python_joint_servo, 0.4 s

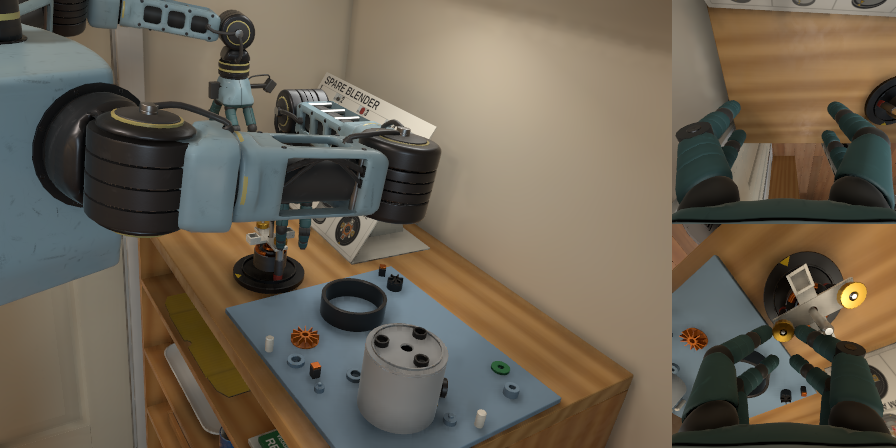R joints 83 25 -90 93 -96 88 -155, 470 -57 96, 0 0 -100, 74 68 -1, 22, tips 19 -19 131, 19 19 131, -19 14 129, -19 -13 129. L joints 105 34 -112 68 -73 82 -77, 584 234 160, 0 0 -100, -31 -95 1, 91, tips 18 53 131, 19 -54 131, -19 -53 131, -19 53 131. Torso joints 758. Base. Camera -208 -672 577, 71 55 -44, 65 -75 10
right.servo_j([1.451, 0.443, -1.570, 1.628, -1.682, 1.530, -2.697])
right.gripper.move(0.022)
right.move_thumb(0.019, -0.019, 0.131)
right.move_index(0.019, 0.019, 0.131)
right.move_middle(-0.019, 0.014, 0.129)
right.move_ring(-0.019, -0.013, 0.129)
left.servo_j([1.827, 0.586, -1.960, 1.186, -1.276, 1.428, -1.348])
left.gripper.move(0.091)
left.move_thumb(0.018, 0.053, 0.131)
left.move_index(0.019, -0.054, 0.131)
left.move_middle(-0.019, -0.053, 0.131)
left.move_ring(-0.019, 0.053, 0.131)
torso.move(0.758)
base.move(0.000, 0.000, 0.000)

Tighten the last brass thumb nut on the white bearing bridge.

right.servo_j([1.449, 0.446, -1.570, 1.633, -1.683, 1.530, -2.673])
right.gripper.move(0.018)
right.move_thumb(0.019, -0.017, 0.130)
right.move_index(0.019, 0.015, 0.130)
right.move_middle(-0.019, 0.013, 0.130)
right.move_ring(-0.019, -0.014, 0.129)
left.move_middle(-0.019, -0.053, 0.132)
left.move_ring(-0.019, 0.053, 0.132)
